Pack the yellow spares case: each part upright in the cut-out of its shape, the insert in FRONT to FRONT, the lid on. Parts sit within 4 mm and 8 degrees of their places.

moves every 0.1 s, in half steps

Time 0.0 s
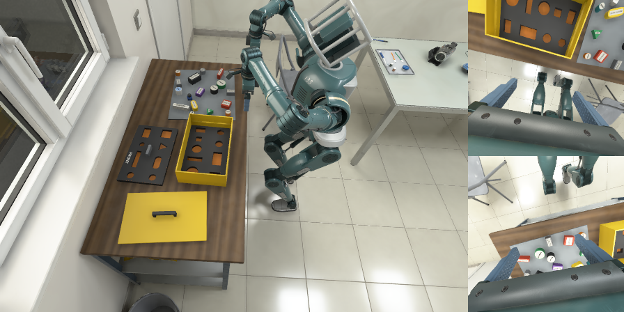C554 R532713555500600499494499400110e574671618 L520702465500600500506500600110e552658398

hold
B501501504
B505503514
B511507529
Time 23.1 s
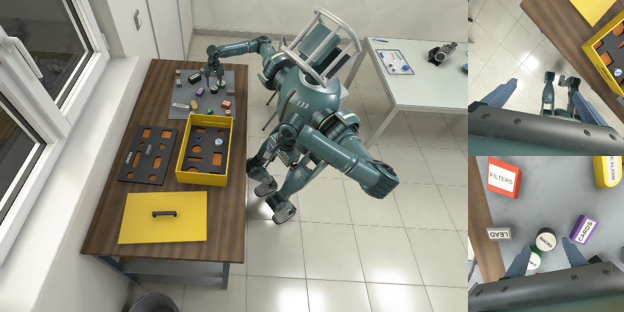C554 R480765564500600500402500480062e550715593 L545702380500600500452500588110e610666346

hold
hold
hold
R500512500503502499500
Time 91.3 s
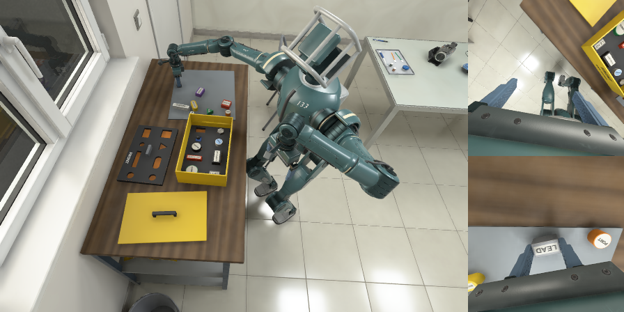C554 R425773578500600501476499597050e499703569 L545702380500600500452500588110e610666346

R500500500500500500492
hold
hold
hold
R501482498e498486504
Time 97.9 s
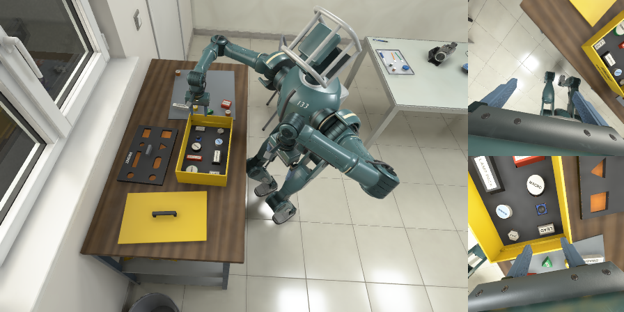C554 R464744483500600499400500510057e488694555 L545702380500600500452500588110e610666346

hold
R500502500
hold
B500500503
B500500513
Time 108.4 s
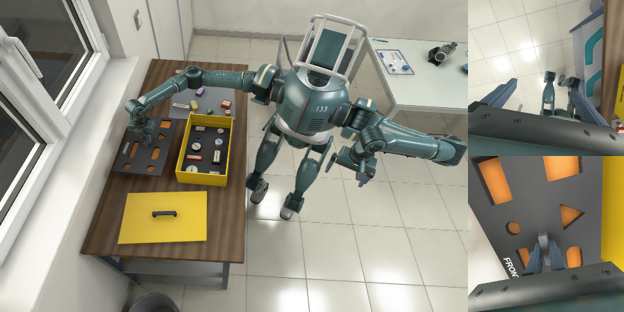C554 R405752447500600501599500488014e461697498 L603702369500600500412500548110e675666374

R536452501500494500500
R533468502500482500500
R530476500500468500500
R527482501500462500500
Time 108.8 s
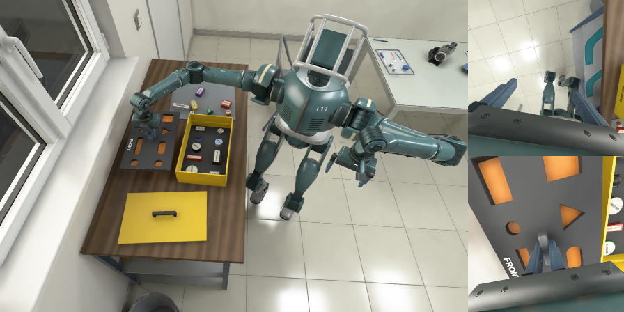C554 R412745447499600500600501502014e462696504 L603702369500600500412500548110e675666374

R529484501501462498500
R530486500500462500500
R529488501500462500500
R529490501500462500500
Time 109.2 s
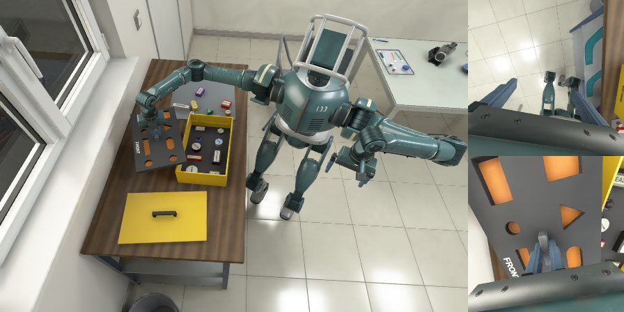C554 R418742447499600501595501531014e463696508 L603702369500600500412500548110e675666374

R527492501500462500500
R528494499500462500500
R530494500501462498500
R529494501501462498500
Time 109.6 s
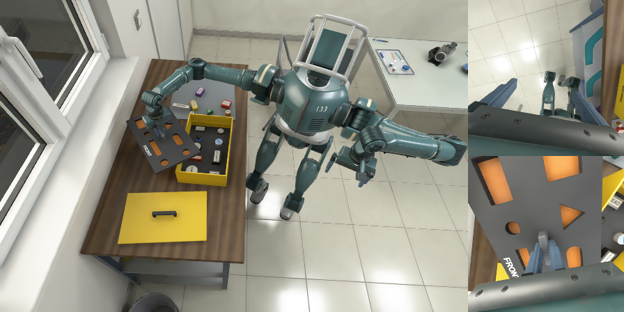C554 R424741447500600501582500557014e464696511 L603702369500600500412500548110e675666374

R529496501498464499500
R529496501498464499500
R529496501500462500500
R527494501500462500500
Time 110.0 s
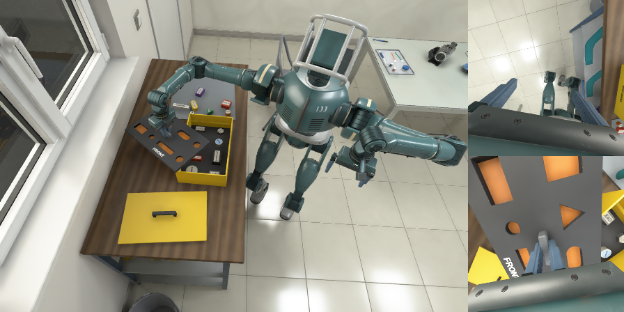C554 R430741447500600500563500578014e465696514 L603702369500600500412500548110e675666374

R527494501500462500500
R529496501500462500500
R529496501500462500500
R529496501500462500500
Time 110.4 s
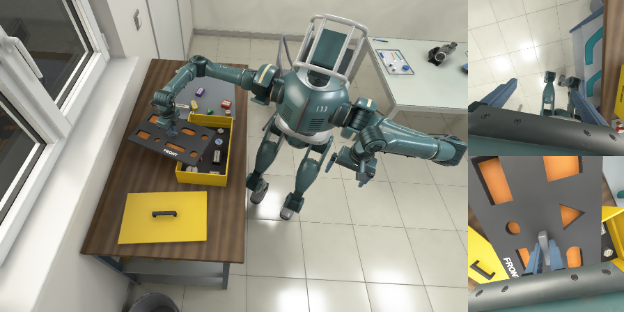C554 R436740447500600500538500593014e465697517 L603702369500600500412500548110e675666374

R530496500500462500500
R528496499500464500500
R527494501501462498500
R529494501501462498500
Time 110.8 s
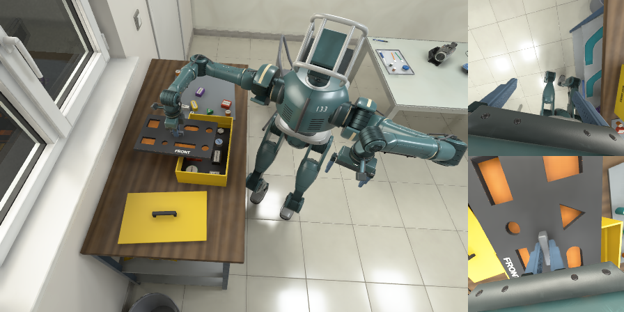C554 R442740447500600500510500600014e466697518 L603702369500600500412500548110e675666374

R529496501500462500500
R529496501500462500500
R527496501500462500500
R528496499500462500500
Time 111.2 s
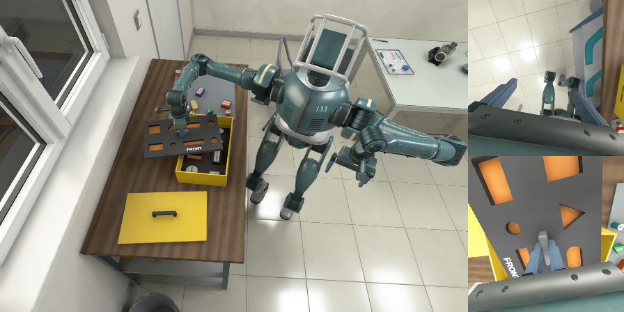C554 R448739447500600500480500598014e467697520 L603702369500600500412500548110e675666374

R527496501500464500500
R529496501500462500500
R529498501500462500500
R530498500500462500500
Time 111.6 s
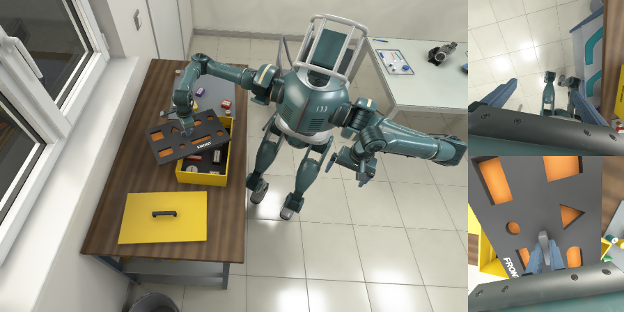C554 R454739447500600500453500588014e467697521 L603702369500600500412500548110e675666374

R530498500501462498500
R529496501501462498500
R527496501498464499500
R527498501498462499500
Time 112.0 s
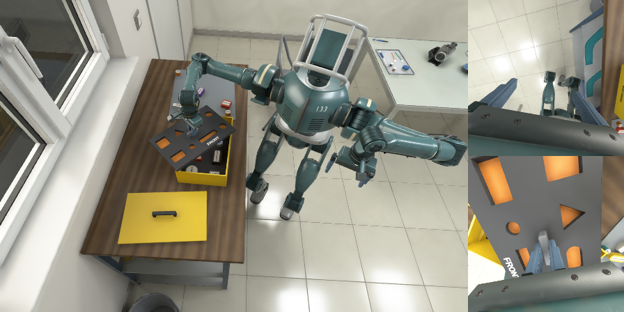C554 R460739447501600500430500572014e468697522 L603702369500600500412500548110e675666374

R529500501500462500500
R529500501500462500500
R527500501500462500500
R529500501500462500500
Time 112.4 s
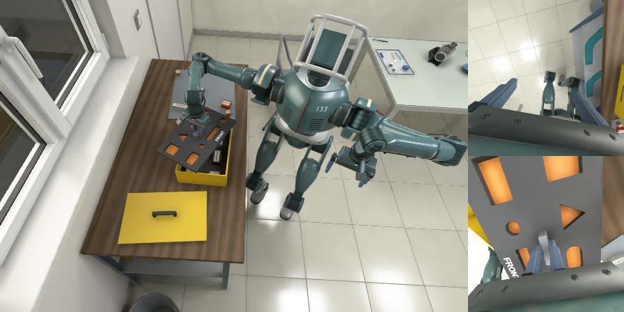C554 R466739448501600500412501548014e468697522 L603702369500600500412500548110e675666374

R529502501500462500500
R529504501500462500500
R527506501500464500500
R523514499500470500500
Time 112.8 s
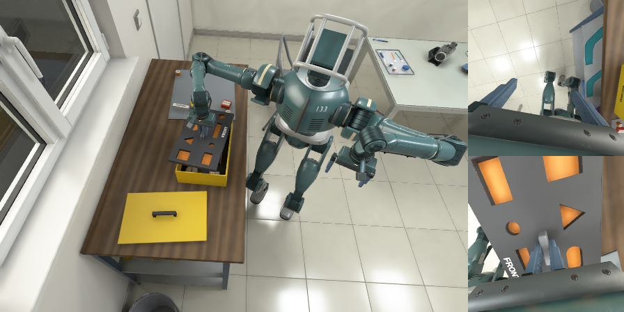C554 R472741448501600500402501521014e468697523 L603702369500600500412500548110e675666374

R518522500500476500500
R511522501500486500500
R504516502
R500508500
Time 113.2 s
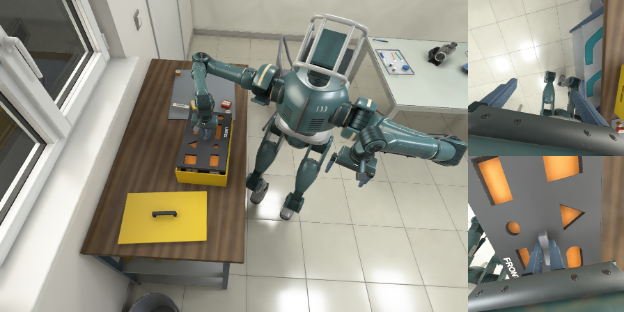C554 R475745448500600499400501510014e468697523 L603702369500600500412500548110e675666374

hold
hold
hold
R501504498
R501512498
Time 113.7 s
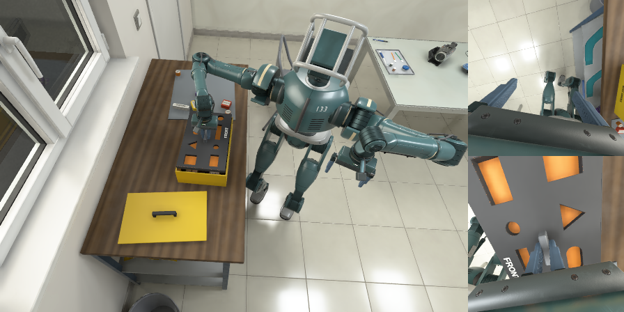C554 R475746448500600499401501510014e468697523 L603702369500600500412500548110e675666374

R501516498
R501518498500498500500
R500526500
R500532500
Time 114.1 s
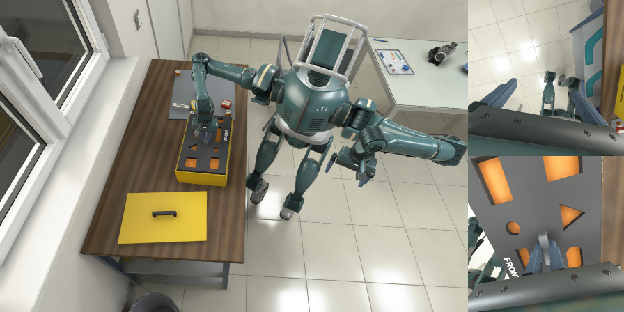C554 R475751447501600500400501509014e468698523 L603702369500600500412500548110e675666374

R500536500
R500538500
R500530500
R500520500
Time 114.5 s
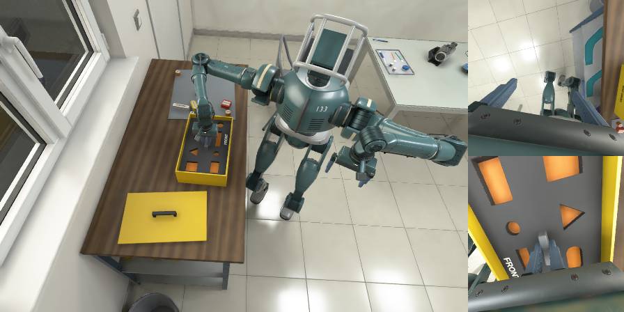C554 R475759447500600500400501509014e468698523 L603702369500600500412500548110e675666374

R500510500
hold
hold
R502500501500500500520
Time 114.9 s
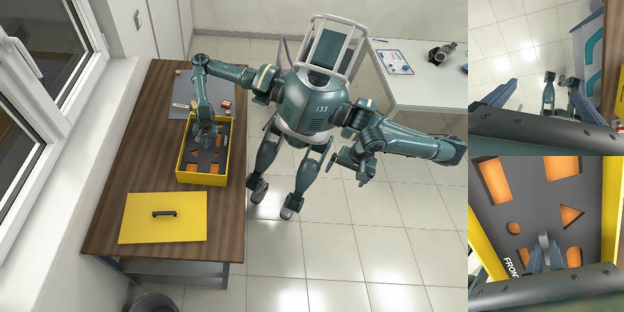C554 R475761447500600500400500509014e468698523 L603702369500600500412500548110e675666374

hold
R500500500
hold
R500498500
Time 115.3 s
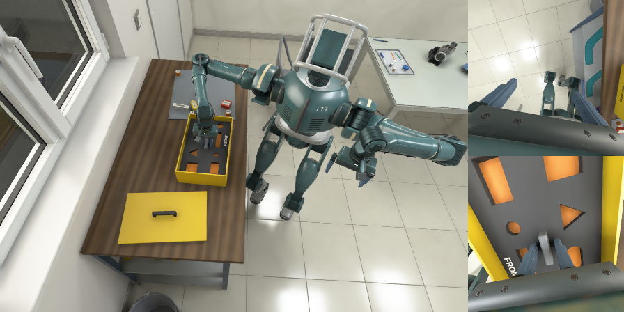C554 R475761447500600500400500509034e468698523 L603702369500600500412500548110e675666374

R500482500
R500462500
R500446500
R500436500
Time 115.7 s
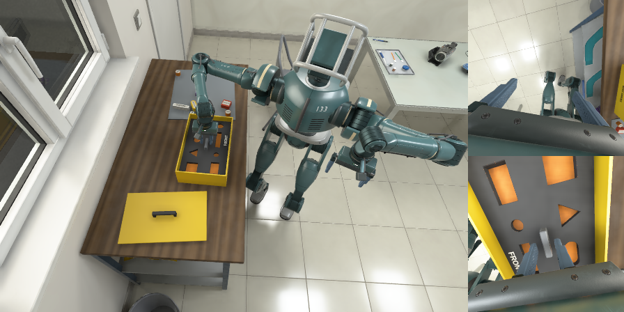C554 R475754447500600500400500509034e468698523 L603702369500600500412500548110e675666374

R499440502
R499454502
R500476500
hold
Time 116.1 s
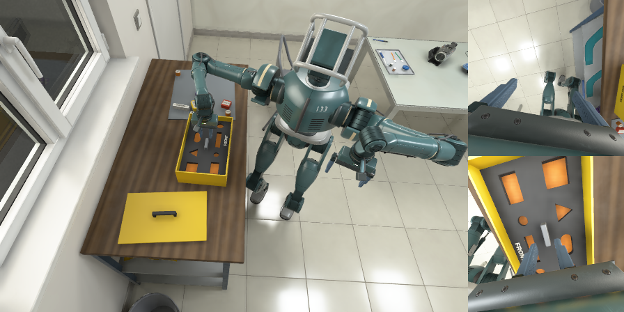C554 R475744448500600500400500509034e468697523 L603702369500600500412500548110e675666374

hold
R500500500
B499500498
B495497490
B487491474
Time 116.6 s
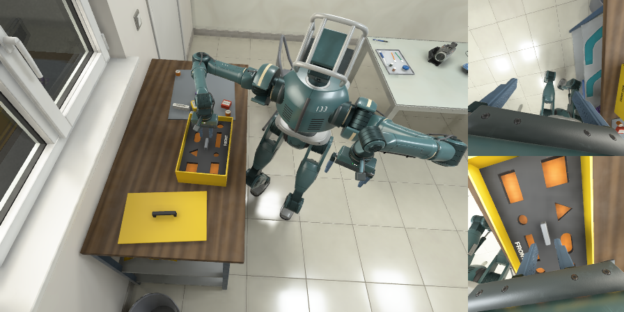C554 R475744449500600500401500510034e468697525 L602702369500600501413500549110e674666374

B478486456
B471483443
B467481437
B467481437
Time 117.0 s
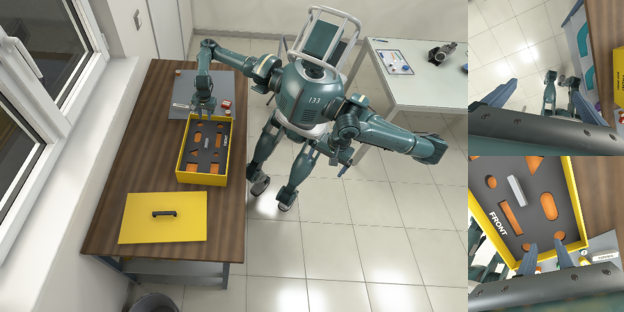C554 R472744481500600500403500526034e478697557 L585702383500600501421500562110e658666376

B471483445
B479487458
B488492476
hold
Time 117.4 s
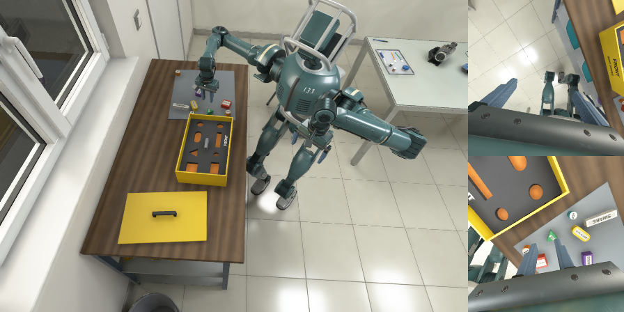C554 R474744509500600499407501538034e490697583 L574701397500600500430500572110e645666380

hold
hold
hold
hold
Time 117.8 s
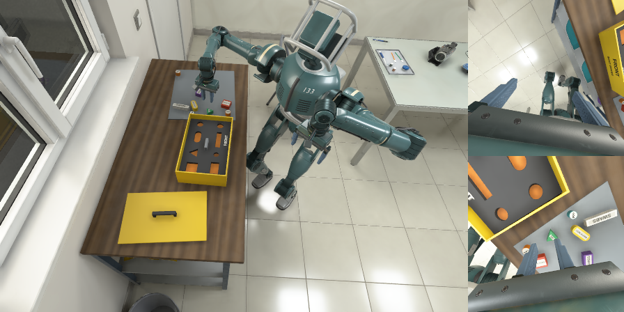C554 R474744508500600500407500538034e489697582 L574702396500600500430500572110e645666380

hold
hold
R484510501500498500500
R466522505
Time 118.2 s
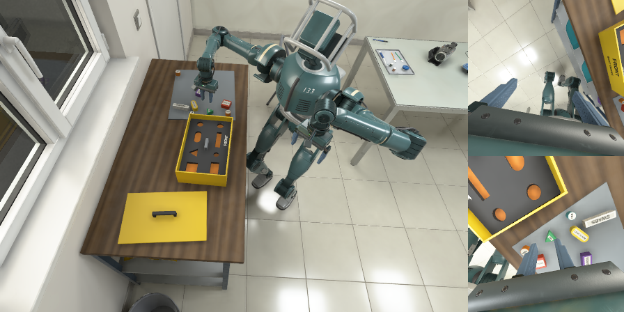C554 R472745509500600500407500537034e489697582 L574702396500600500430500572110e645666380

R445536505500496500500
R431546507500494500504
R427552507500494500500
R431554507499494502500
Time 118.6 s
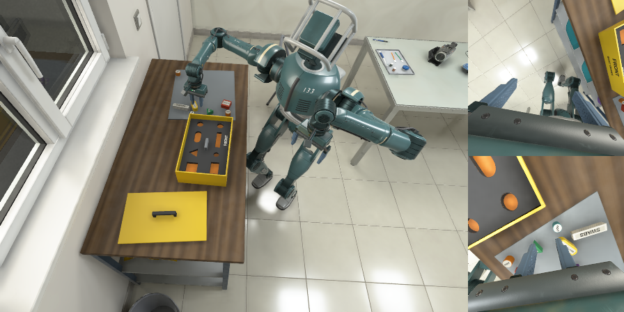C554 R458755510501600500406501533038e488698580 L574702396500600500430500572110e645666380

R448552504
R464548504501498503500
R481540501
R491530500500500500500
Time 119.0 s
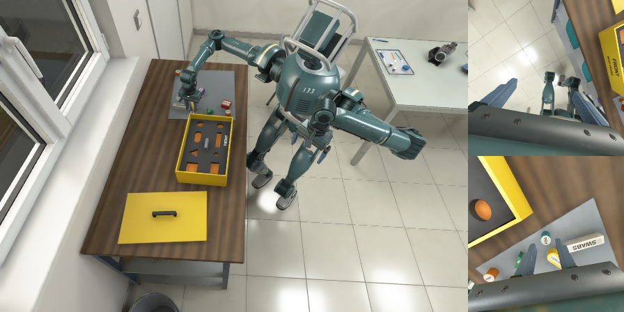C554 R451764511500600500405500532038e486700578 L574702396500600500430500572110e645666380

R500516500
R501506498
hold
R500500500
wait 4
R501500498
hold
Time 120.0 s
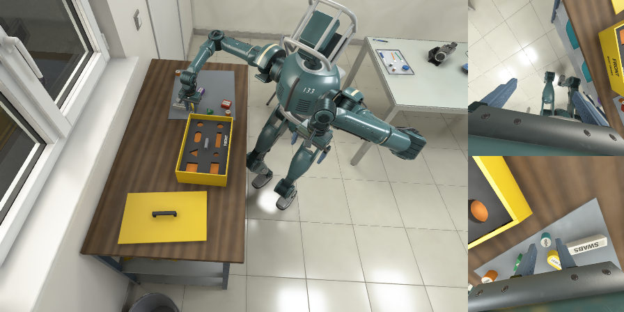C554 R451766511500600500405500532038e485700578 L574702396500600500430500572110e645666380

hold
hold
R500512500
R500524500
R500528500
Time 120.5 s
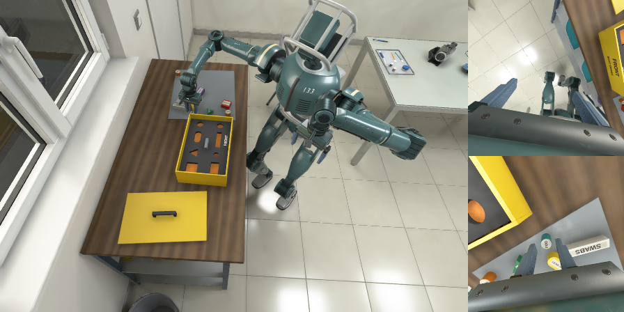C554 R451769511500600500405500532038e485701577 L574702396500600500430500572110e645666380

R500526500
R500520500
R500512500500498500495
hold
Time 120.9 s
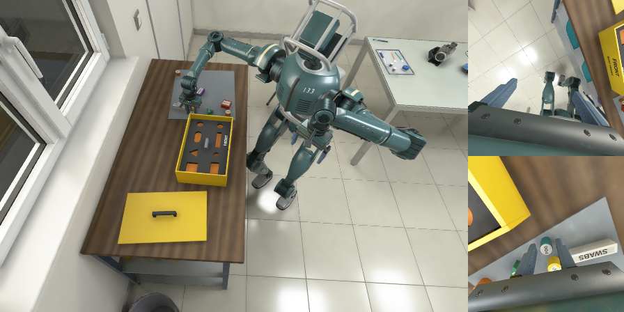C554 R451773511500600500405500531033e485702577 L574702396500600500430500572110e645666380

R500502500500500500495
hold
R500500500500500500495
R500500500
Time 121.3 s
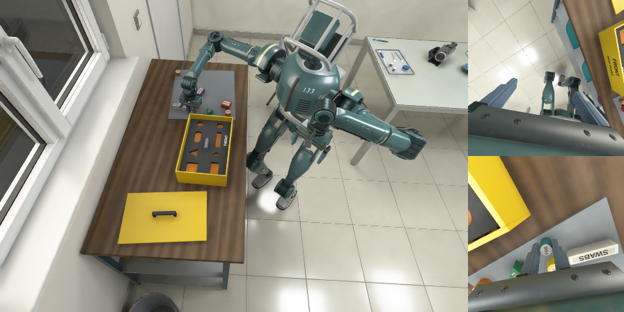C554 R451774511500600500405500531024e485702577 L574702396500600500430500572110e645666380

R500500500500500500495
R500498500
R500482500500500500495
R501462498
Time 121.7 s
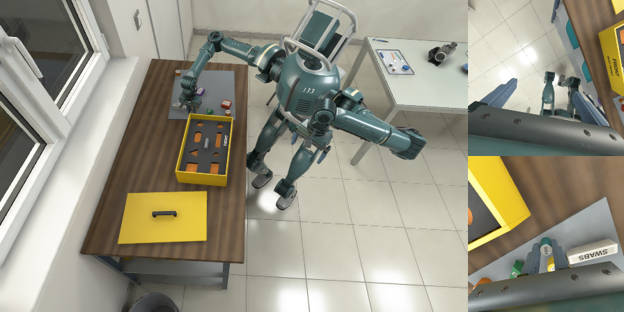C554 R451772511500600500405500531023e485701577 L574702396500600500430500572110e645666380

R503440495
R506424489
R514414473
R523414456
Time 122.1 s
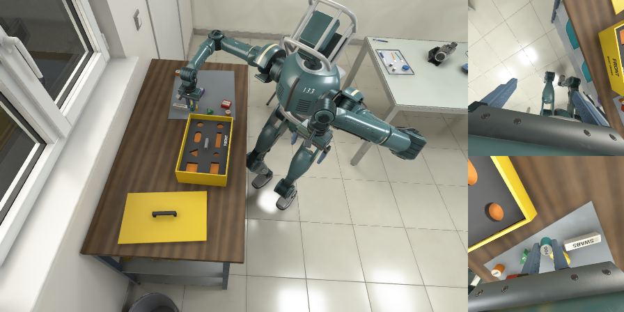C554 R453757508500600500405500531023e485700577 L574702396500600500430500572110e645666380

R531428437
R536444422e463494442
R542462411e461492428
R545476406
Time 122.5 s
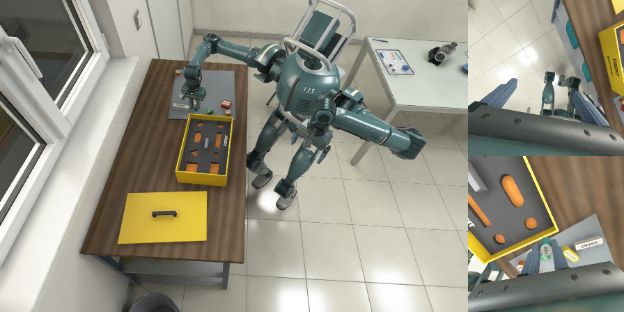C554 R460744492500600500405500531023e477699565 L574702396500600500430500572110e645666380

R547492403
R547500403
R547504403
R547508403
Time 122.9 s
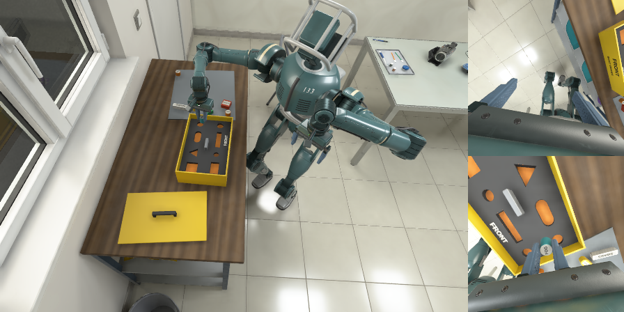C554 R470743471501600501405500531023e471700545 L574702396500600500430500572110e645666380

R547510403
R544512403e498496402
R546514404e504496403
R542514411e510506413
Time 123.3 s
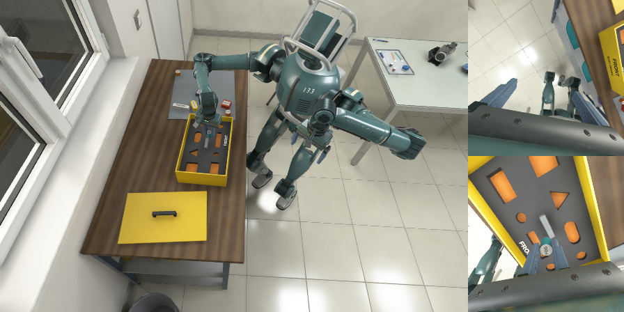C554 R480746449501600501405500531023e470700523 L574702396500600500430500572110e645666380

R535518426e513510423
R528522438
R521528457
R513530475
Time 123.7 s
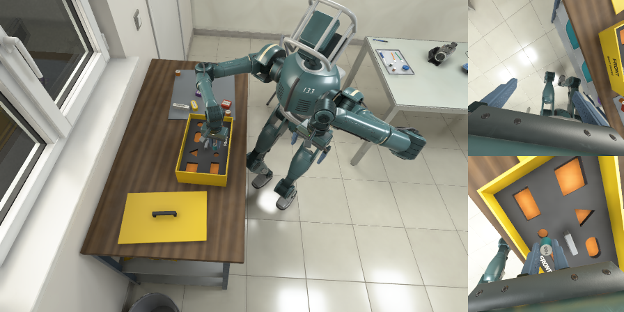C554 R487750436501600501405500531023e473702510 L574702396500600500430500572110e645666380

R506528489
R502520496
hold
hold
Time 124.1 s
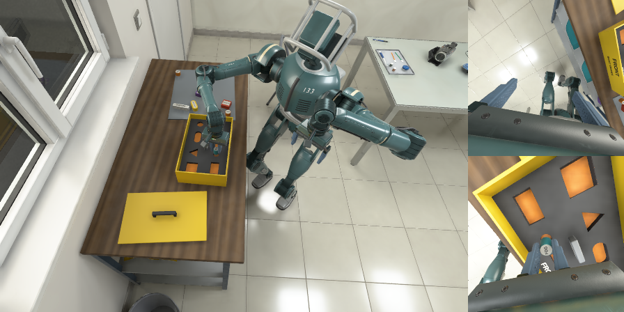C554 R487755434501600500405500531023e473704508 L574702396500600500430500572110e645666380

hold
R499510502
R499520502500502500500
R500522500
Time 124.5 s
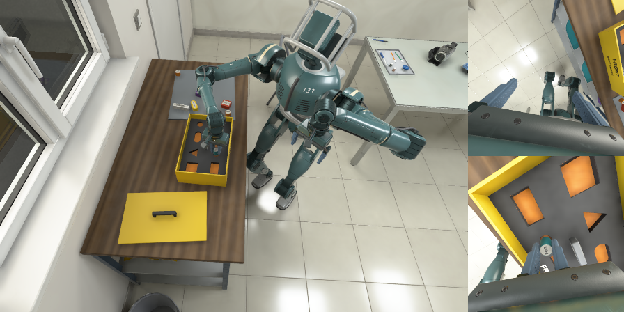C554 R487757435501600500405500532023e473705509 L574702396500600500430500572110e645666380

R500516500
R500514500
R500514500
R500514500
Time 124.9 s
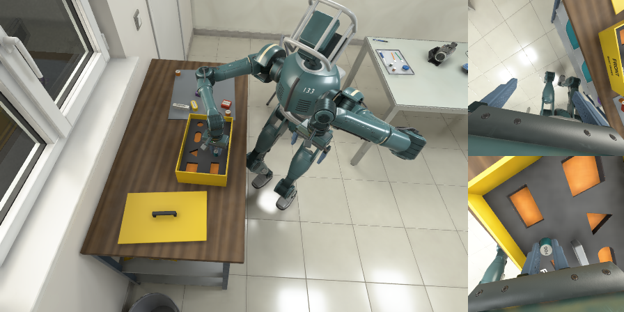C554 R487760435501600500405500532023e473707509 L574702396500600500430500572110e645666380

R500510500
hold
hold
R500500500500500500510
R500500500500500500508
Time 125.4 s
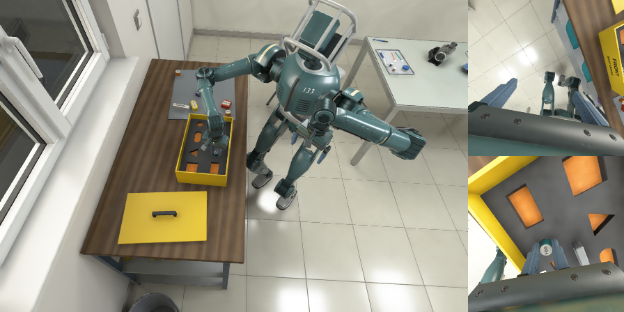C554 R487761435501600500405500532023e473707509 L574702396500600500430500572110e645666380

hold
hold
R500498500
R500482500
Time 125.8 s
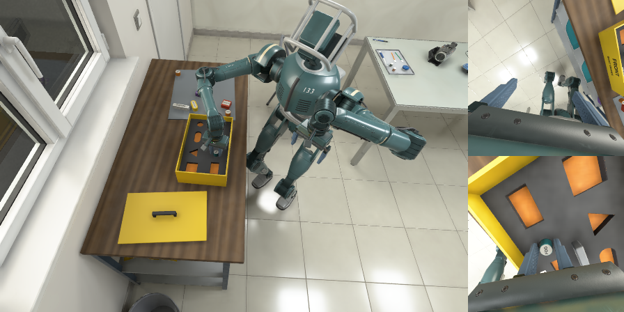C554 R487761435501600500405500532031e473707509 L574702396500600500430500572110e645666380

R499464502
R496450512
R491448525
R482452543
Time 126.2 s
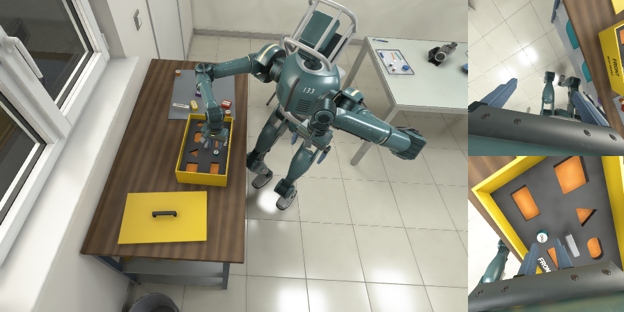C554 R486751438500600500405500532031e472703511 L574702396500600500430500572110e645666380

R475464561
R468478583
R463492596500500500514
R459502603
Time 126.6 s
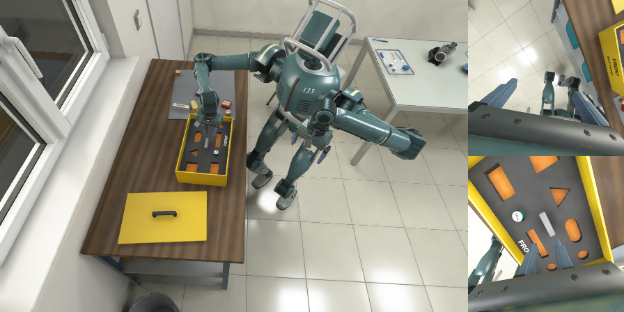C554 R479747456500600500405500532031e470701528 L574702396500600500430500572110e645666380

R458508606
R459508605
R459508603
R459508603
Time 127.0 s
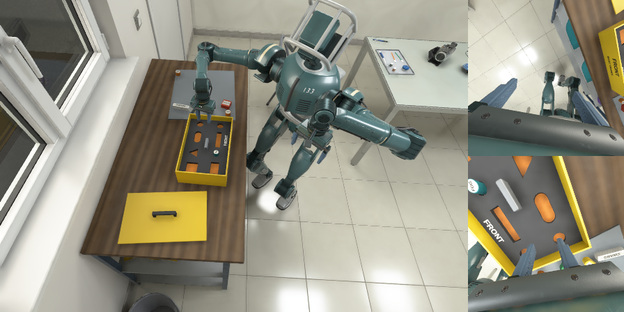C554 R470748479500600499405500532045e473701552 L574702396500600500430500572110e645666380

R458510606
R459508605
R457508604502500501500
R458508602
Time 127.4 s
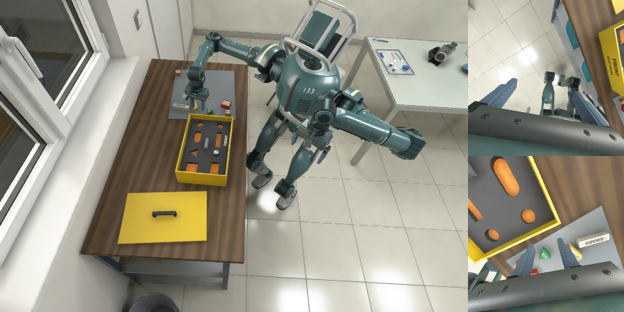C554 R461750502500600500405500532045e482700572 L574702396500600500430500572110e645666380

R458508602
R459508605
R459508603
R457508604
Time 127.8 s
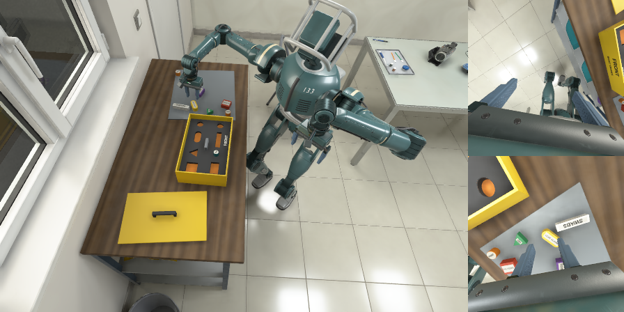C554 R452752525500600500405500532045e493697586 L574702396500600500430500572110e645666380

R458508602e542492540
R457508604e536494530
R457508604e533496527
R459508603e529498522
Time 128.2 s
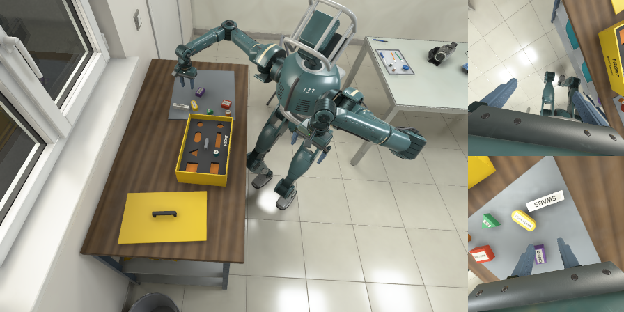C554 R443753547500600500405500532045e502695593 L574702396500600500430500572110e645666380

R459508605
R457508604
R457510604
R457510604
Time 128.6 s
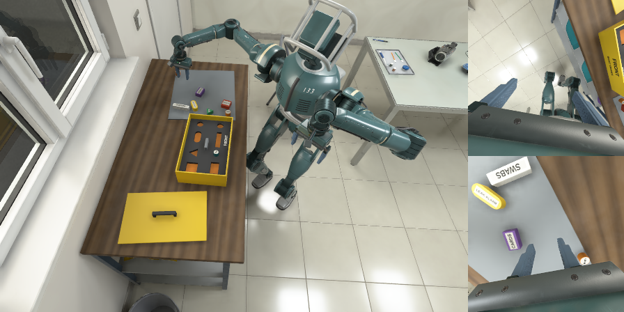C554 R434755570500600501405500532045e505694596 L574702396500600500430500572110e645666380

R457510604
R456512601
R459516596
R464518585
